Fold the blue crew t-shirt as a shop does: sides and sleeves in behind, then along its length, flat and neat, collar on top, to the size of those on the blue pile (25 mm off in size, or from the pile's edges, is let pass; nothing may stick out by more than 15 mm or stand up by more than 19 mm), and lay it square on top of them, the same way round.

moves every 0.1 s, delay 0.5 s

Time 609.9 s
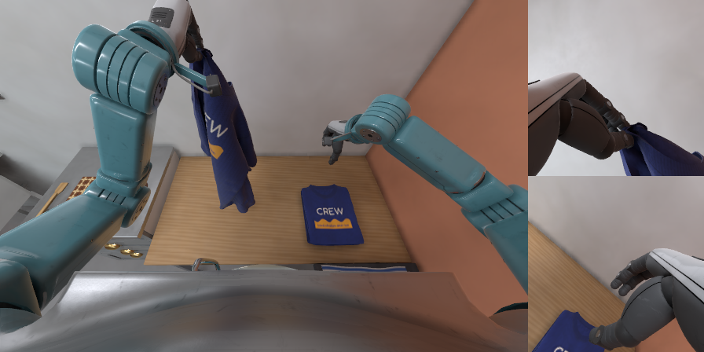C555 R549601344500600500500500600060t515509625i521584625m504584626e607573279 L464535356501564576499576436000t516468625i521453624m504453625e423582293 E500555

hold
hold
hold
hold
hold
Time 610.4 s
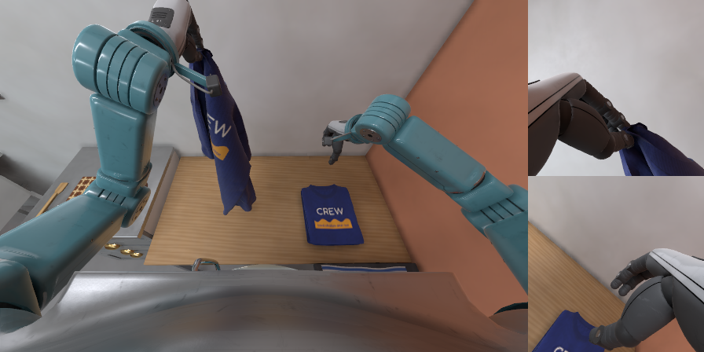C555 R549601344500600500500500600060t515509625i521584625m504584626e607573279 L464535356501565576499576435000t516468625i521454624m504453625e423582293 E500555

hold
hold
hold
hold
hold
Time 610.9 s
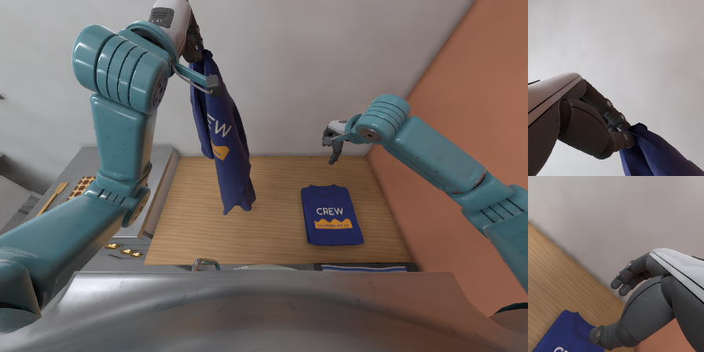C555 R549601344500600500500500600060t515509625i521584625m504584626e607573279 L464535356501565576499576436000t516468625i521454624m504453625e423582293 E500555

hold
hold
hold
L501504499501498497500
L501508498501496495500
